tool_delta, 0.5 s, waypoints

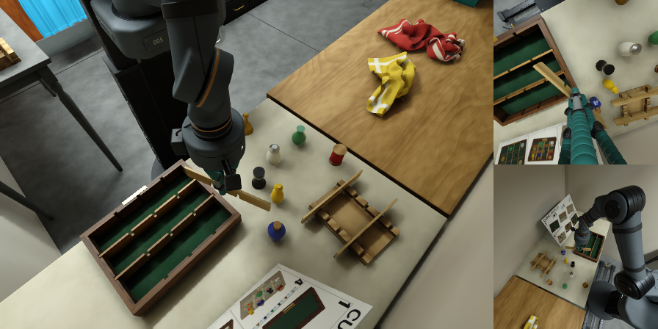R -63 543 292, 1 100 -1, 45 0 89, 10. Base. Camera 672, -3 84 54, 100 3 0

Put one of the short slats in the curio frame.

R591456528500501536490 B500500500
